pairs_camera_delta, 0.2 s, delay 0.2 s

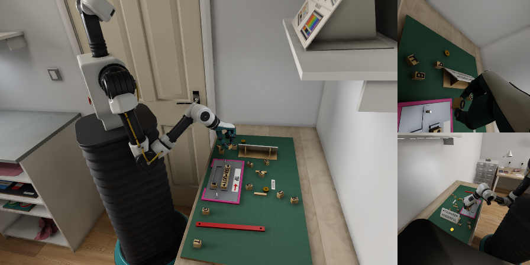R 144 56 1161, 31 91 27, 75 -41 52, 10, tips 15 29 124, 16 63 125, 7 45 63, -10 43 56, -22 42 51. Base. Camera 789, -9 -85 -52

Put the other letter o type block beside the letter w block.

position x=-60 y=+73 z=-91 rotation rx=+3.2 ry=+34.4 rz=+21.2 grip=-10 thumb thumb_x=+1 thumb_y=+11 thumb_z=-3 index index_x=+2 index_y=-11 index_z=-3 middle middle_x=+0 middle_y=+0 middle_z=+0 ring ring_x=+0 ring_y=-1 ring_z=+0 little little_x=+1 little_y=-1 little_z=+1 | base forward=+0 left=+0 turn_left=+0.0
